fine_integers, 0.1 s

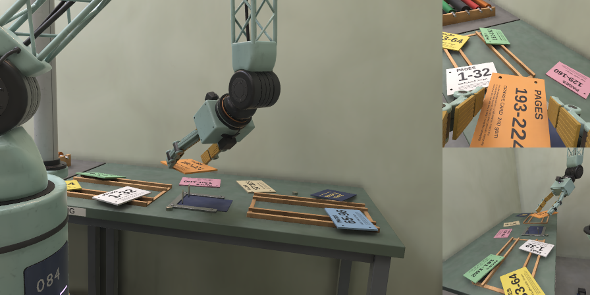R 284 419 156, -57 55 -62, 70 72 0, 104. Base. Camera 555 -562 369, -18 97 -17, 98 19 5
28430,41883,15555,-8549,-20997,-4125,10352,0,0,0

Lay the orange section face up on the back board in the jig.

28439,41884,15587,-8559,-20991,-4134,9384,283,6,56
